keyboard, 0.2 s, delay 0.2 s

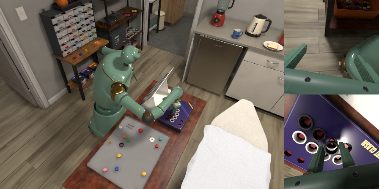R 280 1126 949, 0 100 -1, -33 1 94, 33. L -69 1372 1570, 45 77 -45, -71 0 -70, 110. Base. Camera 1930, 2 71 71, 100 -3 0

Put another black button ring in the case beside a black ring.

R> a1 f7 w1 x10
